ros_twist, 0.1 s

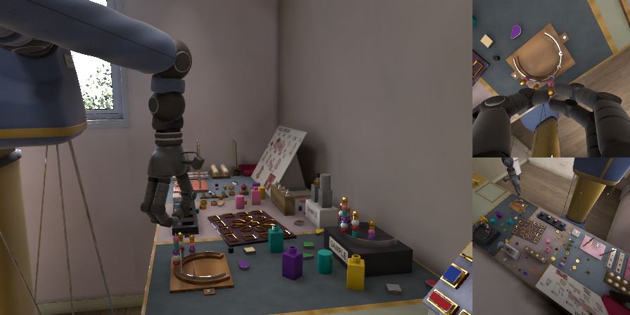R 434 -589 125, 0 0 -100, -70 -71 0, 2, tips 0 -14 159, 15 13 160, -15 7 158. Camera 384 -1392 393, 24 96 -15, 97 -24 -1

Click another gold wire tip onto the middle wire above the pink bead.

twist: {linear: {x: 0.003, y: 0.008, z: -0.055}, angular: {x: 0.00, y: 0.00, z: 0.00}}
gripper: {position: 0.000}
thumb: {thumb_x: 0.000, thumb_y: 0.000, thumb_z: 0.000}
index: {index_x: 0.000, index_y: 0.000, index_z: 0.000}
middle: {middle_x: 0.000, middle_y: 0.000, middle_z: 0.000}
